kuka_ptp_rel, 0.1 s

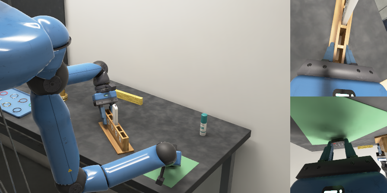R joints 29 1 98 41 -72 -61, 549 -315 26, 67 35 -65, -47 88 -1, 37. L joints -7 49 33 31 -95 65, 618 36 35, -28 -48 -83, -86 51 0, 30. Torso joints 655. Camera -702 -1115 1073, 71 52 -47, 60 -80 2

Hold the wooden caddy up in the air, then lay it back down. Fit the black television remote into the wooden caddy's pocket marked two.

R: PTP_REL {A1 -0.44, A2 -0.41, A3 2.82, A4 -0.72, A5 -0.22, A6 -0.88}
R: GRIP(27.0)
L: PTP_REL {A1 0.01, A2 -0.30, A3 1.07, A4 0.04, A5 -0.67, A6 0.39}
L: GRIP(0.0)
